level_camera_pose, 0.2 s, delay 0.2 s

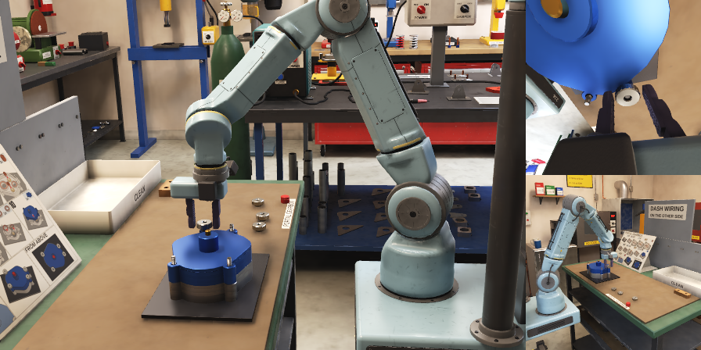R -112 460 1176, -1 100 0, -99 -1 14, 37. Base. Camera 563, -1 30 95, 100 3 0
R472615544499600500401499514037 B500500500

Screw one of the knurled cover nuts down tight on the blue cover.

R471615547499600500424499435037
